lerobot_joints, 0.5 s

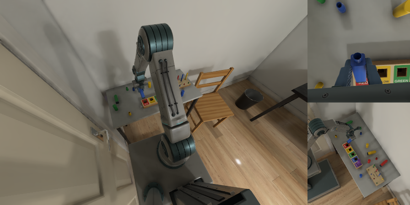R joints -2 37 4 108 -4 28 2, 572 40 117, 11 1 -99, 10 -100 0, 26. Torso joints 594. Base. Head -19 55. Camera -9 127 774, 54 -18 -82, -32 -95 0
{"j1.pos": -1.6, "j2.pos": 37.0, "j3.pos": 3.5, "j4.pos": 108.4, "j5.pos": -3.8, "j6.pos": 28.3, "j7.pos": 1.9, "grip.pos": 23, "t1.pos": 594.4, "forward.pos": 0.0, "left.pos": 0.0, "turn_left.pos": 0.0, "pan.pos": -18.9, "tilt.pos": 55.4}

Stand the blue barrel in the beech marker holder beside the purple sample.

{"j1.pos": 29.7, "j2.pos": 31.1, "j3.pos": 17.3, "j4.pos": 135.9, "j5.pos": -14.6, "j6.pos": -25.2, "j7.pos": -7.2, "grip.pos": 19, "t1.pos": 594.3, "forward.pos": 0.0, "left.pos": 0.0, "turn_left.pos": 0.0, "pan.pos": -18.9, "tilt.pos": 55.4}
